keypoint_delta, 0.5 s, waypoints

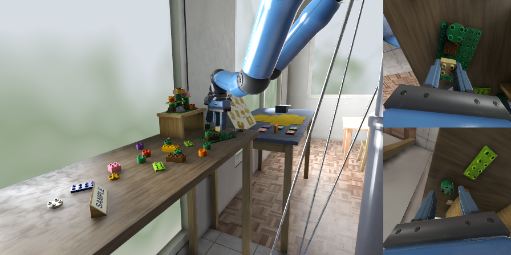R 89 237 1303, -24 97 0, 1 0 -100, 50. L 123 227 1051, 0 100 -1, -60 0 80, 30. Base. Camera 1198, -1 21 98, 100 4 0

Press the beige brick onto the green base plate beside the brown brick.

R500500500 L501523502518499478482499526 B500500500
